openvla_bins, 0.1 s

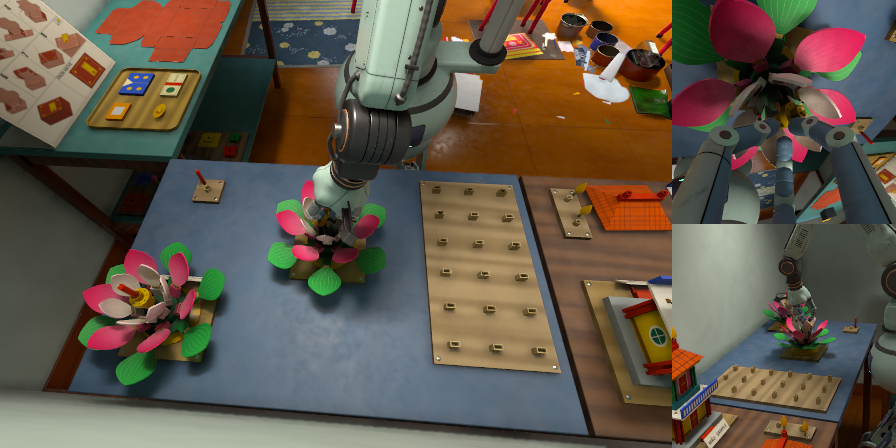R -16 -27 609, -24 32 92, -88 -47 -6, 12, tips 0 -14 146, 12 7 147, -12 7 146. Base. Camera 652, -1 -51 -86

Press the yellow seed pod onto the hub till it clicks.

128 128 129 132 120 120 21 128 128 128 128 128 128 128 128 128 128 128 128
